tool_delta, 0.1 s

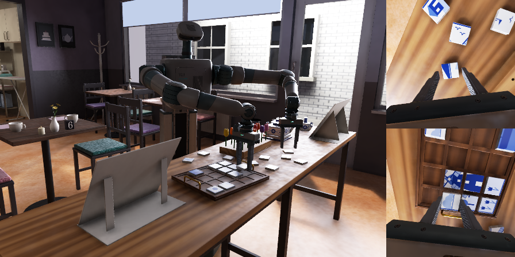R 246 487 1332, 0 100 0, -66 0 75, 51. L 568 496 1688, 0 100 0, -100 0 0, 68. Base. Camera 1276, 0 23 97, 100 -1 0

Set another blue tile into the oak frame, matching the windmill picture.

R499499501500500501491 L498498501501500500501 B500500500
